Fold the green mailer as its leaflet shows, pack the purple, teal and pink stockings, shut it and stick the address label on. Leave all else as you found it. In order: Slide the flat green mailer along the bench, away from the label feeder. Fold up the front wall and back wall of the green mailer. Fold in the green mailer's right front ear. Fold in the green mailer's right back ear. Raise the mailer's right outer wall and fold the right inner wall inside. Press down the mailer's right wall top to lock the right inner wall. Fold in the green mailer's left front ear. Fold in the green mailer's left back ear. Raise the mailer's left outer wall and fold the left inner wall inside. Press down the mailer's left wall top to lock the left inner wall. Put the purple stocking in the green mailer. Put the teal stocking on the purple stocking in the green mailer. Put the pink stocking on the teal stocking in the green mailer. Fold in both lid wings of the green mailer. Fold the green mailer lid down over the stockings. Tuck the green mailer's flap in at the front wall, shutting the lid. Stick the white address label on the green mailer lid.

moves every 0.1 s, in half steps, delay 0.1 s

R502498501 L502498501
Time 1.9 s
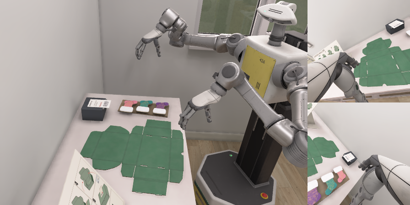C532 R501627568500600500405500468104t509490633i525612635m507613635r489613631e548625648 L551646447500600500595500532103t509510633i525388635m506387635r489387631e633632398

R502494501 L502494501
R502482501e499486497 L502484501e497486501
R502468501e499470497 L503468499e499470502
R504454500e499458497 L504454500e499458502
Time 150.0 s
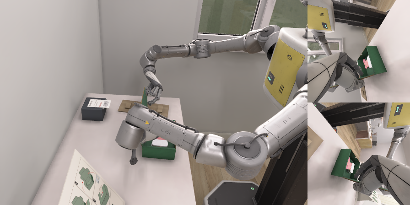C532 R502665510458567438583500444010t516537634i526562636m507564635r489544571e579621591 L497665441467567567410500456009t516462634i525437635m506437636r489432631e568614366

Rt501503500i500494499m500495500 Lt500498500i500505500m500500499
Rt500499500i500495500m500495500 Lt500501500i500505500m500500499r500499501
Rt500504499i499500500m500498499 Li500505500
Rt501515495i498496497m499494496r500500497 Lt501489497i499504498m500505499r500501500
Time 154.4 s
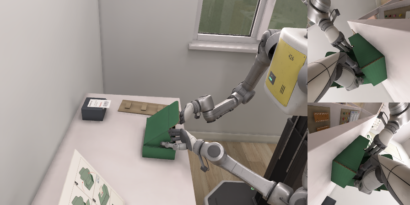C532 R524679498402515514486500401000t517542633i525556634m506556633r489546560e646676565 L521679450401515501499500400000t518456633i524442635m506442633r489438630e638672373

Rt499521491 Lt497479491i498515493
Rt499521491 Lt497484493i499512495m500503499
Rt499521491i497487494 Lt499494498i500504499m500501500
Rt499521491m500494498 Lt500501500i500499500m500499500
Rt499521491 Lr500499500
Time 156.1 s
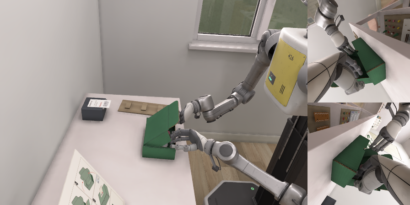C532 R524679498402515514486500401000t517542633i525556634m507557634r489546560e646676565 L532677446402519496504500400019t516467634i524432635m506431635r489431631e648670369

Rt498521491 L503464424502494468500t498511500i500489500m500490500r500489500
Rt498522491i496488494m499495498 L487458446502492466500t498511500i500489500m500489500r500489500
Rt498522491 L478452472502492464500t498511500i500489500m500490500r500489500
Rt498522491 L472450492500492464500t498511500i500489500m500490500r500489500
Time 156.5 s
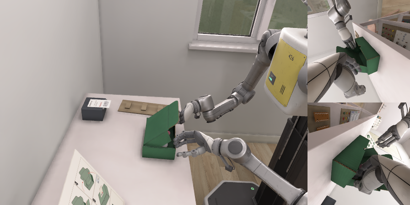C532 R524679498402515514486500401000t517542633i526555634m507556633r489546560e646676565 L535670431409541492509500400045t514480634i524418635m506418635r489417631e640653347

Rt497522491i497487494 L468450502500492464500t498511500i500489500m500490500r500489500
Rt497522491 L466452508500492464500t499509500i500491500m500491500r500492500
Rt497522491m500495498 L466452512500492464500
Rt497523490i495488494 L468454522500492464500r500498500
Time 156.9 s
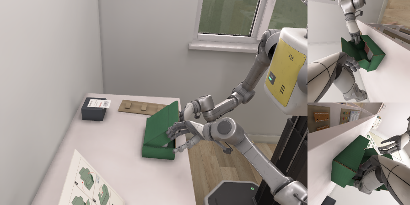C532 R524679498402515514486500401000t517541633i527555634m506556633r489546560e646676565 L529661430423563487514497401072t511493634i525404635m506405635r489404631e616638340

Rt497523490 L468460532500492464500
Rt497523490 L469468546500490466500
Rt497522490m500496498 L473474558500490466500
Rt497522490 L477482574500492464500
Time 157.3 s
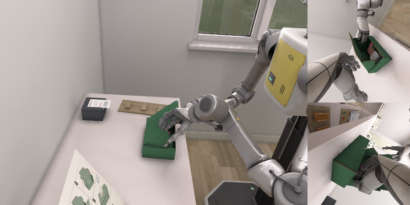C532 R524679498402515514486500401000t517542633i525555634m506556634r489546560e646676565 L522653437446582481520491402077t511496634i525402635m506403635r489402631e589625348

Rt497522491i497487494 L479488586502492464500
Rt497522491 L479492592502490466500
Rt497522491 L485498588500490468500
Rt497522491m500496499 L497506572500492472500
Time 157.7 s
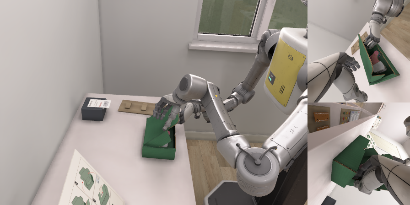C532 R524679498402515514486500401000t517542633i526555634m507556633r489546560e646676565 L518652455470593478524485404077t511496634i525402635m506403635r489402631e570621368

Rt497522491 L507514554502494478500
Rt497522491 L518522534504496484500
Rt497522490 L526528520504498490500
Rt497522490 L520520510
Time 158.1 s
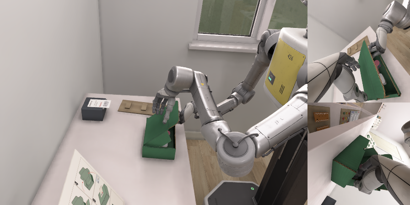C532 R524679498402515514486500401000t517542633i526555634m507557634r489546560e646676565 L520655465486596478525482405077t511496634i525402635m506403635r489402631e566622375

Rt497522490i495487493
Rt497522490
Rt496522491i497486493
Rt497516494i500489495m499497499
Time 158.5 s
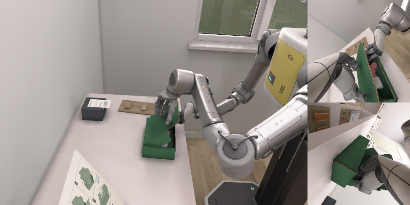C532 R524679498402515514486500401000t517542633i522555634m507557634r489546560e646676565 L522658467487597479525482405077t511496634i525402635m506403635r489402631e567624376

Rt499506498i499496498m500499499
Rt500500499i498501500m500501500 L502498500
Rt500500499i499501500
Rt500500499i499501500m500501500
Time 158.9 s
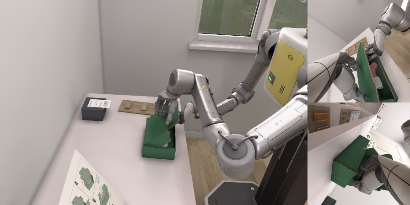C532 R524679498402515514486500401000t517540633i524556634m507557634r489546560e646676565 L522658467487597479525482405077t511496634i525402635m506403635r489402631e567624375

Rt500499500i499501500m500501500
Rt500498500i499503500m500503500
Rt500497500i500503500
R508496500i500504500m500503500r500500501
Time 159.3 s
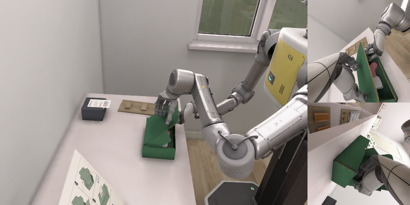C532 R524679498402516514486500401004t517539633i523558634m507559634r489546560e646676565 L522658467487597479525482405077t511496634i524402635m506403635r489402631e567624375

R544490505500502500500t499494501i501508501m500508501r500498505
R578484515500504498500i502508501m500508501r500499506 Lt500501500i500498500m500498500r500498500
R583478545498506490500t499496501i502506501r500499506 L506498498t499505500i500495500m500495500r500495500
R561474571496510480500r500499506 L506496494t499508500i501491500m500492500r500492500
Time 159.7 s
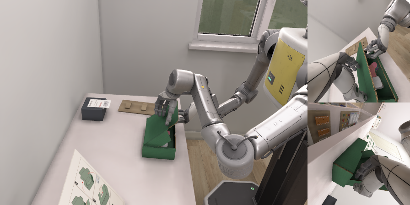C532 R532678500403517516484500401017t516533633i524566635m507567635r489545565e653676567 L522658467487597479525482405078t511496634i524402635m506402635r489401631e567624375

R529476582496514472500 L502498494t498510500i501488500m500490500r500490500
R503480574494516468500 L500500494t499509499i500490499m500490500r500491500
R483482556494516466500i500501500r500500501 L502498494i500496499r500494500
R472484536496516464500 L504496492
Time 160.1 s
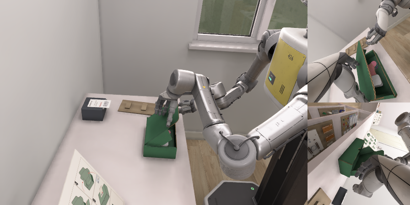C532 R540674517411538524474500403021t515532634i525569635m507569635r489544571e649664589 L522658465487597479525482405103t509508633i525388635m506389635r489389632e568624374

R466486522496518464500 L504496492
R462488516496518464500 L504498492
R458488512498518466500 L504498492i500496499
R456488511496518466500 L508500492500498498500
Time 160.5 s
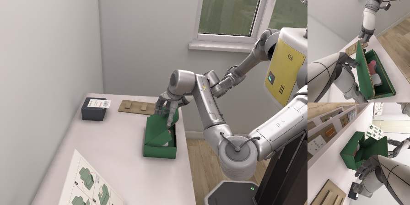C532 R534672522425558531465504407022t515532634i525570635m507569635r489544571e635661592 L523657464487597479525482405103t509510633i525392636m506388635r488387632e568624373

R458488508496518466500 L522516496500486492500
R458490506496518464500 L536534500498474488500
R456492503494518466500 L542542504498468490500
R456494499494518466500 L538538506496464496500
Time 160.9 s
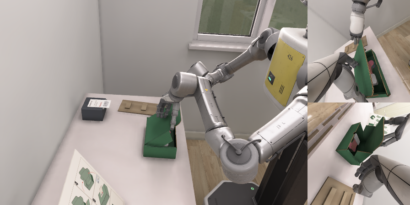C532 R525671525446575538455512412022t515532634i525570635m507569635r489544571e615656590 L527661463494597478533481408103t509510633i524388635m506388635r488387632e570627373

R456496495492520468500 L532534508496462500500i502500500
R456498491492520468500 L526532508498462500500
R456502485490520470500 L522530510502462502500
R458504480490522470500 L518528510502464504500
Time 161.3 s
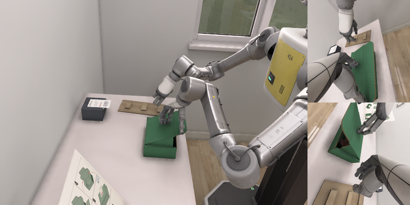C532 R515672523476589539446521419022t515532634i525570635m507569635r489544571e595650581 L534668465502597477560480422103t509510633i525389635m506388635r489387632e575637376

R458508474488524472500 L516526510502464504500
R460510470488524474500 L512524510502462506500i500497499
R460512468488524474500 L510524512504462506500
R460512468486524474500 L508522514504464506500i500497499
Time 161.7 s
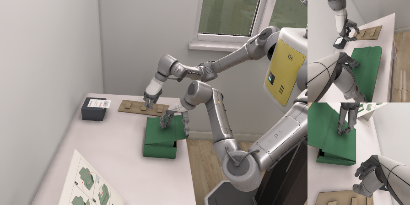C532 R508674519499594534438526426022t515532634i525570635m507569635r489544571e586648572 L536673467504598480577484438103t509510633i526389635m506388635r489387632e578644380

R460512468486524474500 L506518514502464506500i500497499
R462512468488524476500 L504514516500462506500
R462514466488524476500 L502512518500462504500
R462514462488524474500 L500510518500462504500
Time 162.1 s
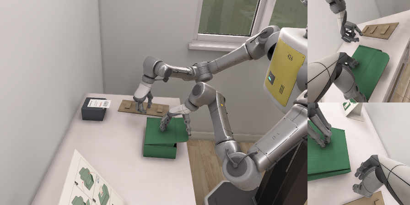C532 R500677511523595522431532435022t515532634i525570635m507569635r489544571e576644560 L537676470505599485591490461103t509510633i525386634m506388635r489387632e582651387

R459518450488524474500 L498510518500462504500
R463522434488522478500 L498510516500464504500i500501500m500498500
R477524414490516486500 L500506510500478502500i500502501
R491524400496510492500 Lm500497500
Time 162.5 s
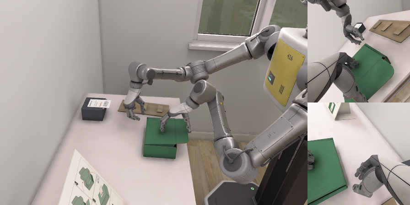C532 R491682498546588506428542445022t515532634i525570635m507569635r489544571e565636540 L536678474505599487599494489103t509510633i525387634m506389635r489387632e584656399

R501524392 L502502500
R505522396 L502502500500500500500
R505514436
R504502478 Li499501500m500498500
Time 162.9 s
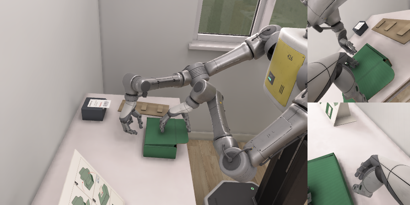C532 R491687478549587504428543446022t515532634i525570635m507569635r489544571e564633527 L536678475504599487599494490103t509510633i525387635m506387635r489387632e584656399

R502498502498500502500
hold
R504498500 L502500500500500498500
R518498492500498500500 L500500502506498494500m501500500
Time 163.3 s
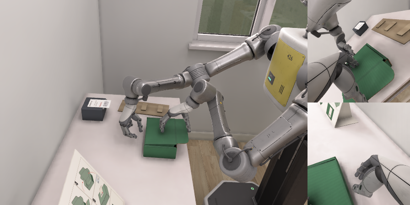C532 R491688475548587504427542446022t515532634i525570635m507569635r489544571e564633525 L536678475504599487599494490103t509510633i524388635m506386635r489387632e584656399

R530498486500496500500 L496500506512496490500
R522498490 L496500508516496488500m501500501
R510500498500498500500 L494500508514496488500
Rt500499501 L486502506510498494500
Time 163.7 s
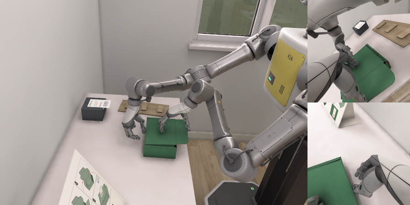C532 R495688473548588505428542445021t516532634i525570635m507569635r489544571e566636526 L536678476510599495599490492103t509510633i524388635m506386635r489387632e585657399

L482506504504500502500i501500500
L488508500502500508500
L500508500502500514500m501498500
L508512500502500520500
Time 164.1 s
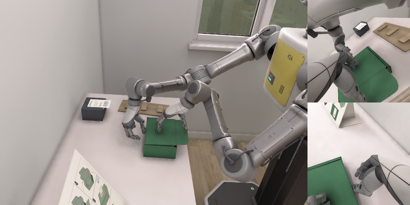C532 R495688473548587505429542444021t516533634i525570635m507569635r489544571e566636526 L533678477509600499599491493103t509510633i525388635m507389636r489387632e585658399

Rt500498500 L512516500502500526500m500498499
L512518500502500530500e524512474
Rt500497500 L514520500502500530500
L514518500502500532500m500501500
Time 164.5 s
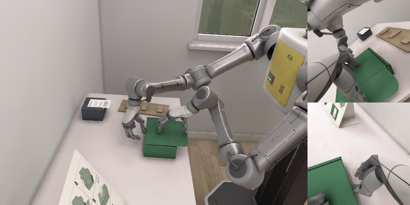C532 R495688473548587505429542444021t516532634i525570635m507569635r489544571e566636526 L533681477491600501599509493103t509510633i525388635m507387635r489387632e590661395

Rt500499500 L514520500502500534500
Rt500501500 L514524500502500534500m499501500
R500498500 L512524500502502528500
L498504500500504508500m499502501
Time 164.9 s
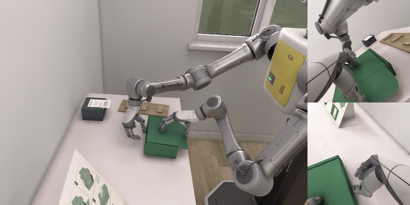C532 R495688473548587505429542444023t515530634i525570635m507569635r489544571e566636526 L535683477468595502594532494103t509511633i525388635m507386635r489387632e597664391

Rt500501500 L484478502498506488500m500503501e470480500
L476464508498512486500t500498500
L476464510500520492500
L474472512500526498500t501496501
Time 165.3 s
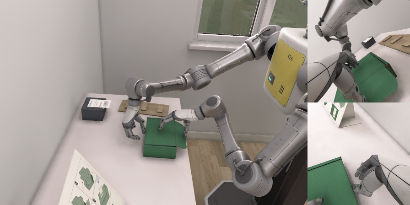C532 R495688473548587505429542444021t515532634i525570635m507569635r489544571e566636526 L533681477470595503595530489103t508513632i525388635m506388635r489387632e593661390

L474480514500530500500t500497501
L474486514502534502500t500500501
Rt500499500 L476490514502534502500t500501500m500499500e472460466
L480494514500532500500e470458468
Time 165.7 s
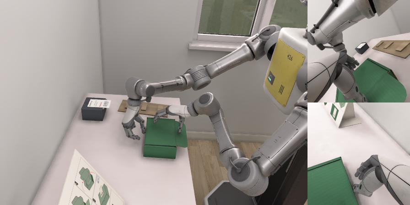C532 R495688473548587505429542444021t516532634i525570635m507569635r489544571e566636526 L527677480473596509590529469103t509509633i525388635m506388635r489387632e587655384

L484498512500530500500
L486500510500522498500
L488502506498512494500
L496506504494504488500
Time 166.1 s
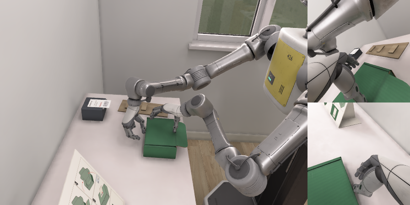C532 R495688473548587505429542444021t516532634i525570635m507569635r489544571e566636526 L523676483476596514582528450103t509511633i525388635m506387635r489387632e582647379

L502508504492500486500
Rt500498500 L506508504492500484500
Rt500499500 L508508504490500484500
L510506504490500486500
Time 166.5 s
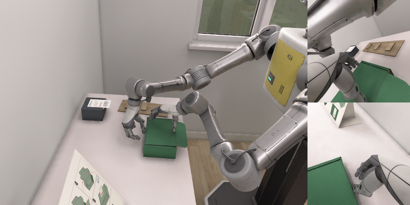C532 R495688473548587505429542444022t515532634i525570635m507569635r489544571e566636526 L523678483486599509584517448103t509510633i525388635m506387635r489387632e577643381

Rt500499501 L512504504492500488500
L514506502492500488500
L514504502492500488500
L510500502
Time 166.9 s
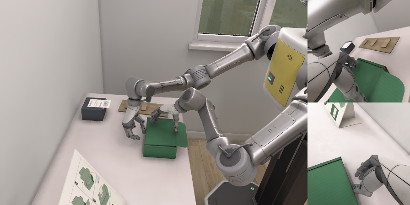C532 R495688473548587505429542444021t515532634i525570635m507569635r489544571e566636526 L525680484496600502585505447103t509510633i525388635m506387635r489387632e574640384

hold
hold
L502498500
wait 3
R506498500t500498500
hold
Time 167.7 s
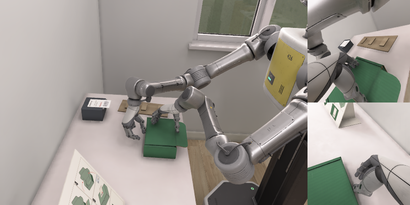C532 R495688473548587505429542444021t515532635i525570635m507569635r489544571e566636526 L526680484499600501585501447103t509510633i525388635m506387635r489387632e573640385

hold
Rt500498500
hold
L512500498500492500500
L528500494500478500500
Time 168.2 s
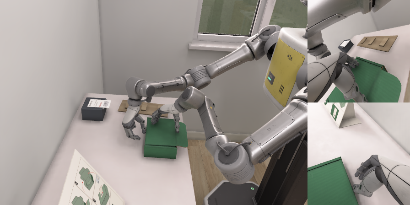C532 R495688473548587505429542444022t515532634i525570635m507569635r489544571e566636526 L527680483499600500585501447103t509510633i525388635m506387635r489387632e573640385

L540502488500466502500e522532510
L546500483500462504500e526534512
L540502484502466506500e526534510
L530504488502476510500m500501500
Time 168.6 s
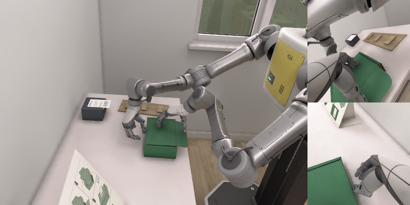C532 R495688473548587505429542444022t515531634i525570635m507569635r489544571e566636526 L535681480496600502596504472103t509510633i525388635m506387635r489387632e579648386

L524504492500482510500
L520504492500484510500
L516508492502482514500
Rt500499500 L514512492502482520500
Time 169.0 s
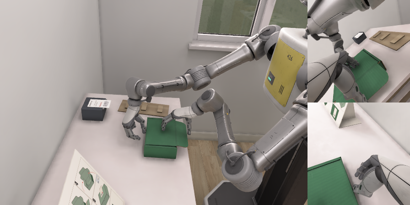C532 R495688473548587505429542444022t515531634i525570635m507569635r489544571e566636526 L538682478489599502598511483103t509510633i525388635m506387635r489387632e582652387

L510512494502486522500
L504510496502490520500
L496504498500496516500
L490496500500498512500
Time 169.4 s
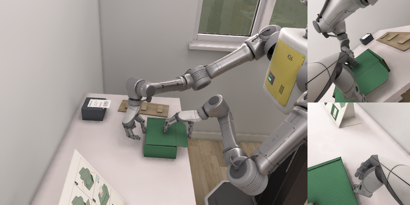C532 R495688473548587505429542444022t515531634i525570635m507569635r489544571e566636526 L539684477474597502596526493103t509510633i525388635m506387635r489387632e588657388

Rt500499501 L482488500500500510500
L478482502500504510500e484484494
Rt500499501 L480484502500504508500e484482494
R504500500 Lt501492503
